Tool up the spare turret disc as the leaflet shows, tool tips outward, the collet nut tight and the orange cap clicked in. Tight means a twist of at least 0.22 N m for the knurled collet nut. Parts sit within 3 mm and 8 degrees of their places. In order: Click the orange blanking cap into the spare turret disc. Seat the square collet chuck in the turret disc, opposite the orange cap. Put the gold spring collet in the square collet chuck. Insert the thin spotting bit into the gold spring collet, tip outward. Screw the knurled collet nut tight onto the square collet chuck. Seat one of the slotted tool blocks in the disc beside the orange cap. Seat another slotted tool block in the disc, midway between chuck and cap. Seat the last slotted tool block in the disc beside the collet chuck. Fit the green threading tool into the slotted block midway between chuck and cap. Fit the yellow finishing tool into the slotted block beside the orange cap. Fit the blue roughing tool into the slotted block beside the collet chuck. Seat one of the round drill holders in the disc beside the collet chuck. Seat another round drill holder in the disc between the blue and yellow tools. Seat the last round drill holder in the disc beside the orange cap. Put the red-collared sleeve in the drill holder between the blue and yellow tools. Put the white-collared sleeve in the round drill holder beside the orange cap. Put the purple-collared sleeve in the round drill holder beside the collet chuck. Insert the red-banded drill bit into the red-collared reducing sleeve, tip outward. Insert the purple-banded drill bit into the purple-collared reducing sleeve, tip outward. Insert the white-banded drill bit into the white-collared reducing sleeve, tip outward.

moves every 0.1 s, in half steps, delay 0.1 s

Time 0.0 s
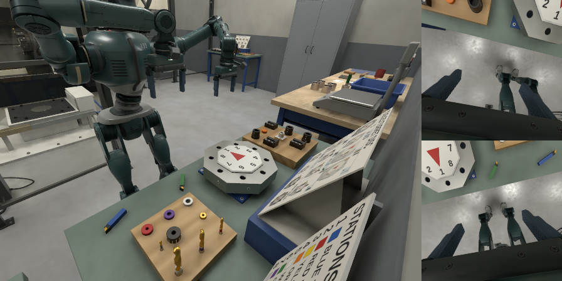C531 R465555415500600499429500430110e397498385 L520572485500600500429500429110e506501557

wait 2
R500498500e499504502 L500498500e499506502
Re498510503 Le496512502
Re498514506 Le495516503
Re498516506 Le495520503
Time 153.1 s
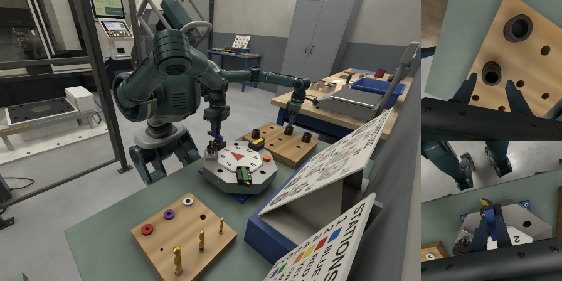C531 R510606435501600500571499571016e478517376 L614613486500600499449499414054e567562545

R500518500 L500540500
R499518502 L500532500
R500516500 L500522500
R500512500 L498512499
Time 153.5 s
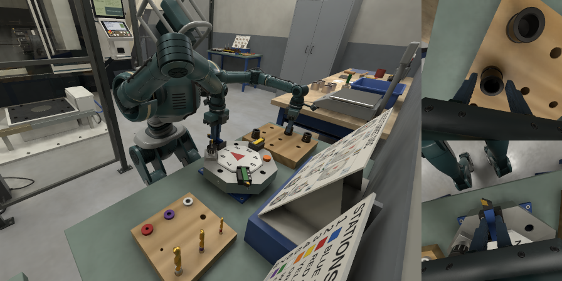C531 R510610435502600500570499571016e480518376 L614620486500600499449499414054e567564545

R500508500 L500508500
L500504500
hold
hold
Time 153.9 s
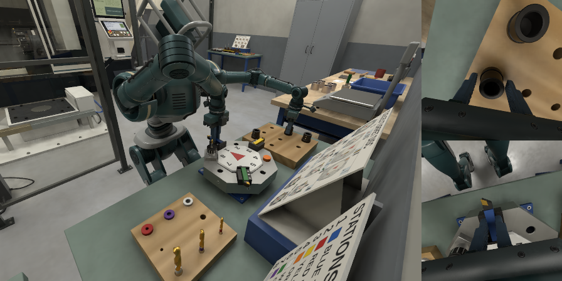C531 R510611435501600500570499571016e481519377 L614622486500600499449499414054e567565545

R500502500500500500532 L500500500500500500460
L500500500500500500460
L500500500500500500460
L500500500500500500460
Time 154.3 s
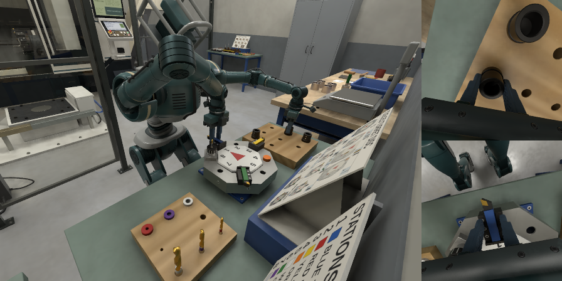C531 R510612435501600500570499571035e481519377 L614622486500600499449499414040e567565545

hold
hold
R500488500 L500488500
R500470500 L500470500
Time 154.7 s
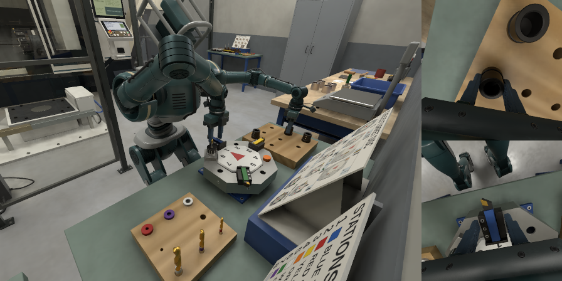C531 R510611435501600500570499571048e481519377 L614622486500600499449499414040e567565545

R499450494500492500500 L501448498
R500432484500480500500 L501434498
R502428463500470500500 L497426495
R503436441500464500500 L489418488
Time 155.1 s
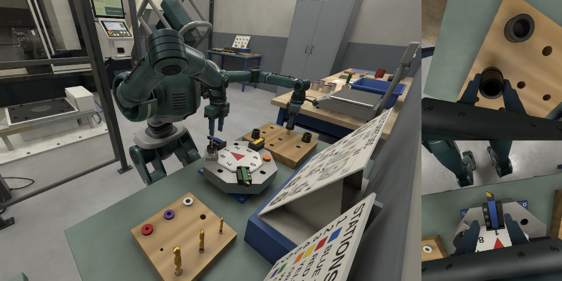C531 R511599432502600500563499578048e476516374 L614611486500600499449499414040e567563545

R501452419502460501500 L473416473
R497470398499456502500 L454424455e508476481
R491488383499454502500 L436440439e511476473
R485502381500452500500 L423456426e513484467
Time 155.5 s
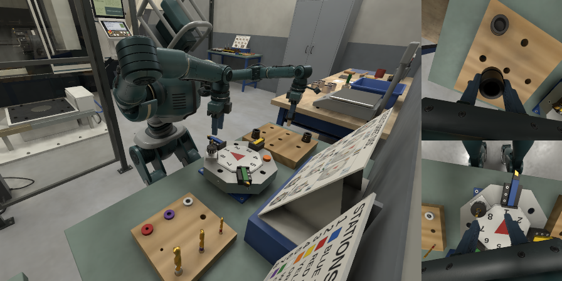C531 R511590413501600500536500593048e463520361 L606595479500600499449499414040e568559543

R478514383500450500500 L414470419500498500500e517490457
R471524385498448499500 L411482416e517490450
R463530389498448499500 L410492418e517490444
R455532393498448499500 L410496418e517492431
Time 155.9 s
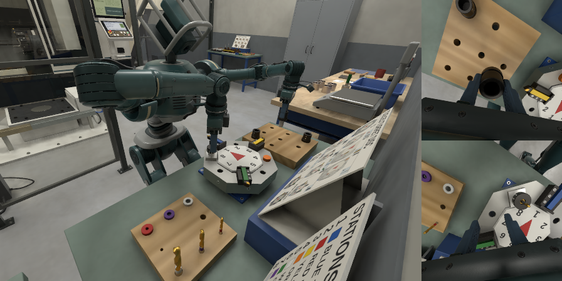C531 R505595385501600501495499600048e441533346 L586590459501600500450500413040e573555531

R448534395498448499500 L409498415e515490427
R442536400500448500500 L409500415
R434534404499448502500e408542496 L410498418
R429534410497448500500e407540505 L410498418
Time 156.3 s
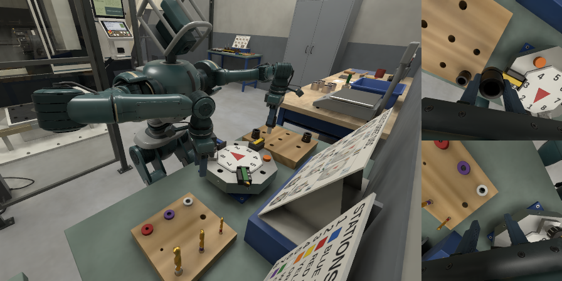C531 R494602365500600501463499593048e425542342 L569590443501600500450500413040e575554518

R423534413498450499500e406546512 L410498418
R417534418498450499500e407546520 L411498416
R415536424498452499500 L411498416
R414542431499452502500 L410500418
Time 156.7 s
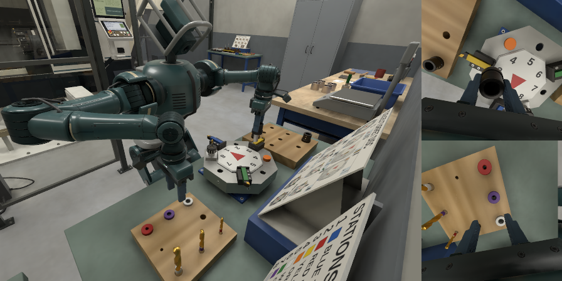C531 R477609346500600500432500573048e405551344 L550590425501600500450501413040e575552497

R422546443499458502500 L410498418
R438548459500470500500 L411498416
R460542476498482499500 L411502419
R479532488497490500500 L413508420e440492411
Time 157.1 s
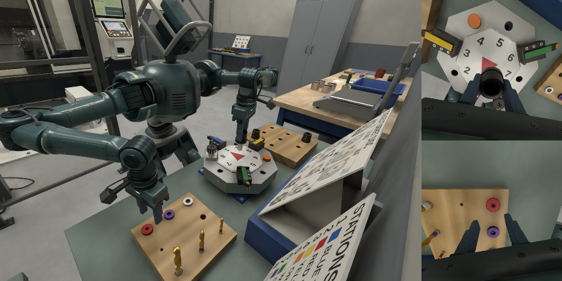C531 R462619335500600501415499552048e390559350 L531590406501600500450501413040e567550474

R491522495 L424518429e440498421
R497514498 L440528444e451510440
R501508498 L462532464e467514461
L481526482e485512483
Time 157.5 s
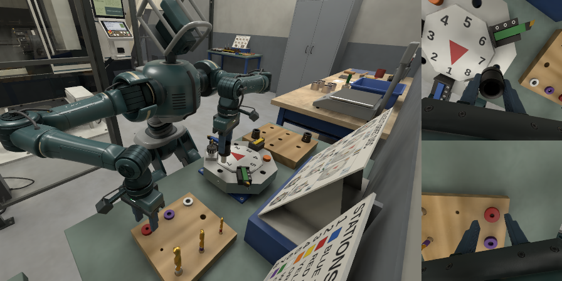C531 R460624334500600499413500550048e388561352 L515597391501600500450501413040e553551455

L495518493e495508493
L498512499e500504500
L500506500
hold
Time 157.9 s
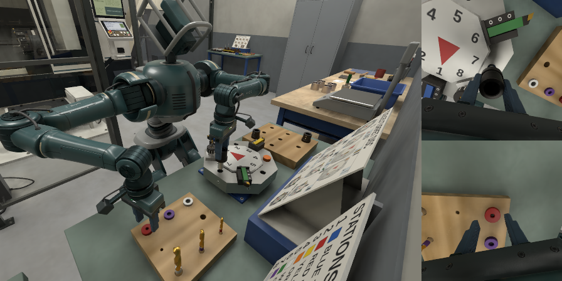C531 R460624334499600499413500550048e388561352 L514600390501600500450500413040e553553454

hold
hold
L500506500
L500516500502502501500
L500520500
